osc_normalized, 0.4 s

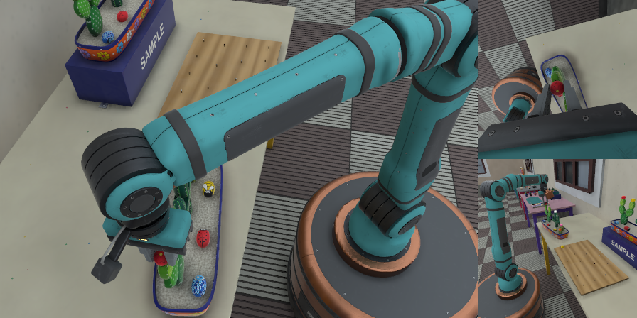R 546 408 998, -1 -2 -100, 100 -2 -1, 25. Camera 375 655 1583, 11 -61 -78, -98 -18 0

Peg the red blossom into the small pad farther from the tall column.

[-0.005, -0.011, -0.003, 0.027, -0.012, 0.001, 1.00]
